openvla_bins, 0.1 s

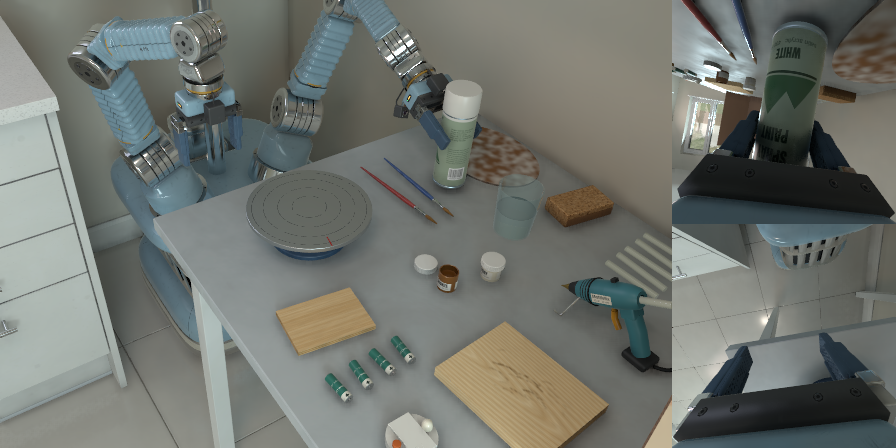R -233 -139 1277, -3 76 64, 83 -34 44, 94. L 231 -167 1295, 48 82 -31, 84 -33 44, 68. Camera 1559, 3 -77 -64

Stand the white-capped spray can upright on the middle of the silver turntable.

128 128 128 128 128 128 255 126 118 118 128 129 129 159
